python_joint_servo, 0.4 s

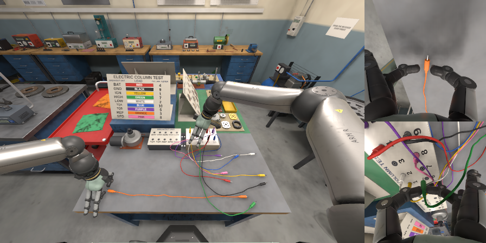R joints 95 26 -107 80 -62 14 -17, 613 -85 128, 2 26 -96, -96 26 5, 6, tips 0 -15 129, 23 86 142, 0 8 132, -23 79 144. L joints 95 73 -124 123 -68 -10 -52, 334 373 28, -11 0 -99, 98 -16 -11, 18, tips 0 18 129, 23 -101 131, 0 -17 130, -23 -102 129. Torso joints 858. Base. Head 0 44. Camera 139 2 688, 72 0 -70, 0 -100 0
right.servo_j([1.658, 0.447, -1.864, 1.402, -1.089, 0.248, -0.301])
right.gripper.move(0.006)
right.move_thumb(0.000, -0.015, 0.129)
right.move_index(0.023, 0.086, 0.142)
right.move_middle(0.000, 0.008, 0.132)
right.move_ring(-0.023, 0.079, 0.144)
left.servo_j([1.654, 1.275, -2.169, 2.139, -1.187, -0.173, -0.914])
left.gripper.move(0.018)
left.move_thumb(0.000, 0.018, 0.129)
left.move_index(0.023, -0.101, 0.131)
left.move_middle(0.000, -0.017, 0.130)
left.move_ring(-0.023, -0.102, 0.129)
torso.move(0.858)
base.move(0.000, 0.000, 0.000)
head.move(-0.001, 0.768)

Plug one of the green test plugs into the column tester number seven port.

right.servo_j([1.617, 0.432, -1.878, 1.373, -1.060, 0.227, -0.316])
right.gripper.move(0.000)
right.move_thumb(0.000, 0.004, 0.116)
right.move_index(0.023, 0.087, 0.142)
right.move_middle(0.000, -0.020, 0.108)
right.move_ring(-0.023, 0.078, 0.145)
left.servo_j([1.644, 1.274, -2.171, 2.134, -1.171, -0.183, -0.920])
left.move_thumb(0.000, 0.019, 0.128)
left.move_index(0.023, -0.103, 0.128)
head.move(-0.003, 0.769)
